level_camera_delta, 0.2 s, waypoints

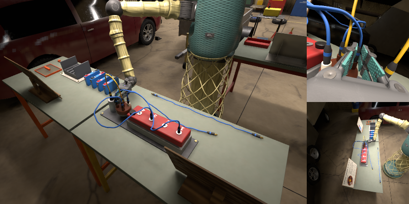R -255 664 868, -28 -1 -96, -96 -1 28, 14. Camera 815, -2 63 78, 100 4 0

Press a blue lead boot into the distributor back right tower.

R499515499502500499486
